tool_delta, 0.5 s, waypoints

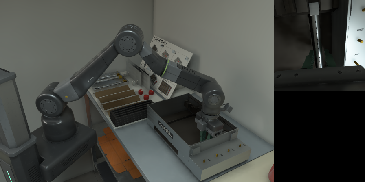R 274 679 783, 0 100 0, 44 0 -90, 28. Base. Camera 1603, -1 48 87, 100 2 0

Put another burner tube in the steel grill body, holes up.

R498488426500500494500 B500500500
